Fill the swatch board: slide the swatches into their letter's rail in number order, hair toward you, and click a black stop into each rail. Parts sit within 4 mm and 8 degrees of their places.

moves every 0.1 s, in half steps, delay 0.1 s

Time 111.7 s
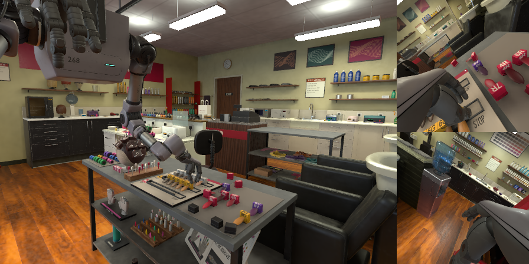C507 R453483330513599504574493433096t515488623i526605624m505606625r484606622l460602603e380500353 L498591499505600499429503429020t515472624i522437626m505437625r488459559l473461553e413518528

L566500412501506502500t500504500r500501505l500501505
L566500412499506503500r500500505
L567500413499504503500
L568498411501504502500r500500502
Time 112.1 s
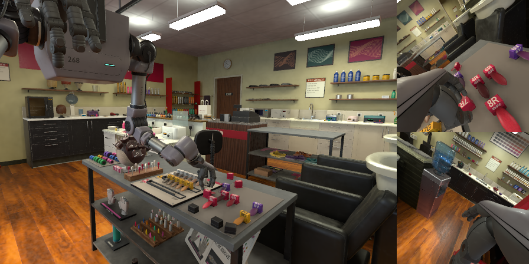C507 R453482330513599504574493433096t515488623i526605624m505606625r484606622l460602603e380500353 L512591480503600499426502432033t515477624i523429625m505430625r489460565l473462559e424526511

L567498409501506502500
L566500412501506502500
L566500412500506500500
L568498411500506500500
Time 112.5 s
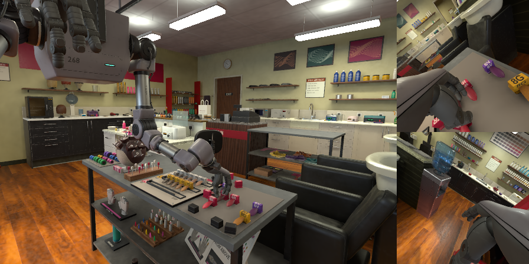C507 R453482330513599504574493433096t515488623i526605624m505606625r484606622l460602603e380500353 L527591460501600500424501435033t515477624i523429625m505430625r489460566l473462559e439528492

L566500412499506503500
L561502420499506503500
L551506433
L534510454500504500500
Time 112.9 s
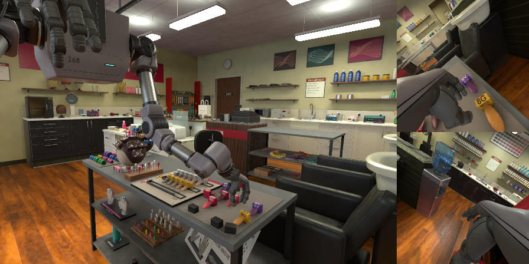C507 R453482330513599504574493433096t515488623i526605624m505606625r484606622l460602603e380500353 L540592442500600500421500438033t515477624i523429625m505430625r489460566l473462559e454524475

L521512472
L508512488
L503506497
hold
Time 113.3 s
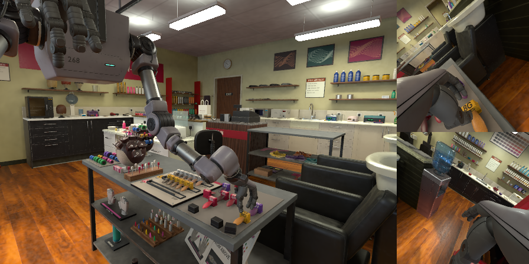C507 R453482330513599504574493433096t515488623i526605624m505606625r484606622l460602603e380500353 L544594437500600500420500439033t515477624i523429625m505430625r489460566l473462559e461520467

hold
hold
L499516503t500496500i500503500m500503500
L499528503t500494500i500504500m500505500
L498522501i500504500
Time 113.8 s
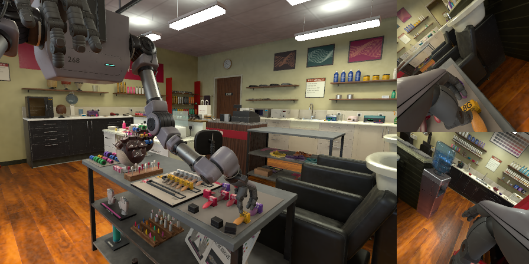C507 R453482330513599504574493433096t515488623i526605624m505606625r484606622l460602603e380500353 L544595437500600500420500439032t515477624i523430625m505430625r489460566l473462559e462520467

L500512500t500495500i500504500m500505500
L502506499t500495500i500504500m500505500
Li500504500m500505500
L500500500t500495500i500504500m500505500
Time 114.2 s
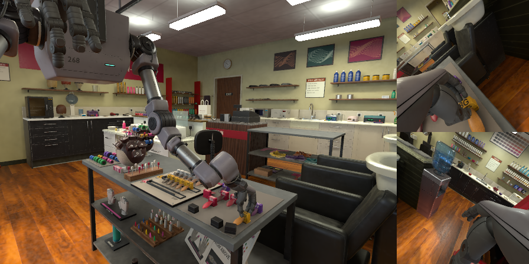C507 R453482330513599504574493433096t515488623i526605624m505606625r484606622l460602603e380500353 L544599437500600500420500439019t515470625i522435625m505437625r489460566l473462559e463519466

Lt500495500i500504500m500505500
Lt501500500i500504500m500500499
L498498501t501495498i500501499m500503498
L494486507t501487495i500504498m500506497r500500498l500500498
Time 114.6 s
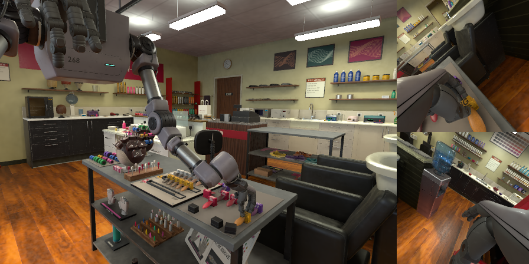C507 R453482330513599504574493433096t515488623i526605624m505606625r484606622l460602603e380500353 L545599437500600500420500439014t515468625i522438626m505440626r489460566l473462559e463519466

L489470515498498501500t502479493i499507498m500509497r500500497
L477454535496498501500t502479493i499509497m500510496l500500497
L462446556494498502500t502481494i499510497r500500497
L448456576493496503500r500500497l500500498
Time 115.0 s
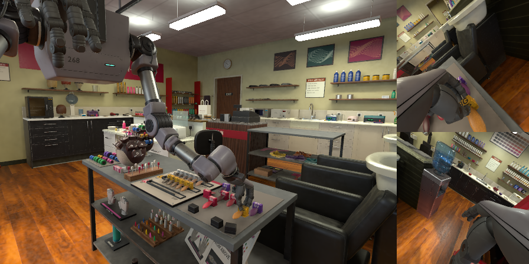C507 R453482330513599504574493433096t515488623i526605624m505606625r484606622l460602603e379500353 L542593441500600498421499439011t515465624i522438625m505440625r489460564l473462557e457523472

L440468588493496503500l500500498
L440484593493496503500r500500497l500500498
L438496589493494503500
L440502588493494503500r500499497l500499498
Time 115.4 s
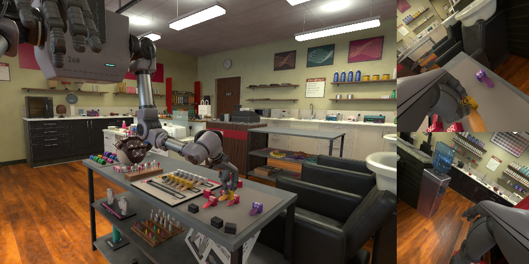C507 R453482330513599504574493433096t515488623i526605624m505606625r484606622l460602603e379500353 L530585458498600492423494437011t515465624i522438625m505440625r489460560l473462554e443528492

L440502588491496504500
L440500588491496504500
L438500589493494503500t501482493r500499498l500499498
L439502591493494503500
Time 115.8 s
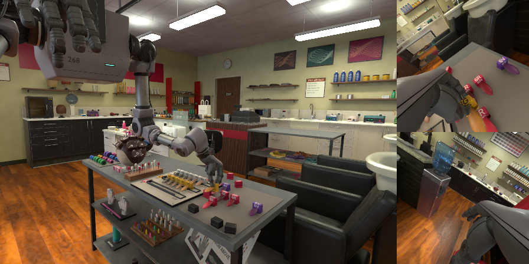C507 R453482330513599504574493433096t515488623i526605624m505606625r484606622l460602603e379500353 L517585477496599485425488435011t515465624i522438625m505440625r488459558l473461553e432526514

L442506587493496503500
L446516581493496503500r500499499l500499499
L454526568493496503500
L468528545494498502500
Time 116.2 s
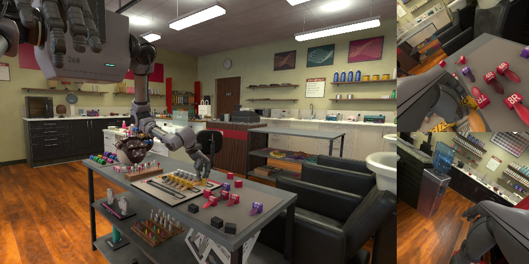C507 R453483330513599504574493433096t515488623i526605624m505606625r484606622l460602603e379500353 L504587496495598480428483433011t515465624i522438625m505440625r488458556l472461551e423517536

L479526528
L492518512
L498510505
hold
